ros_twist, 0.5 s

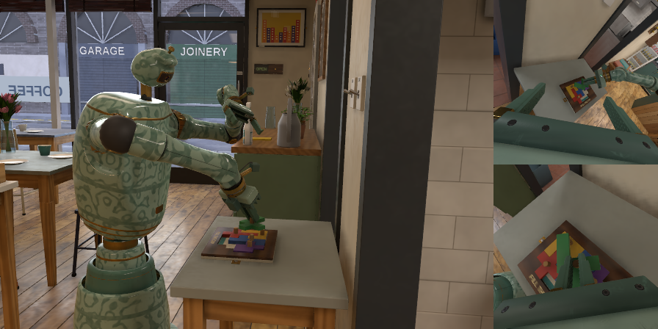R 547 -192 95, 28 55 -78, 89 -45 0, 12. L 447 125 338, 55 -67 -50, -59 -73 34, 110. Base. Camera 835 -1454 466, -23 96 -16, 97 24 2

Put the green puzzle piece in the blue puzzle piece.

right_twist: {linear: {x: -0.056, y: -0.028, z: -0.008}, angular: {x: -0.01, y: -0.01, z: 0.72}}
right_gripper: {position: 0.000}
left_twist: {linear: {x: 0.000, y: 0.000, z: 0.000}, angular: {x: 0.00, y: 0.00, z: 0.00}}
left_gripper: {position: 0.110}
cmd_vel: {linear: {x: 0.000, y: 0.000}, angular: {z: 0.000}}
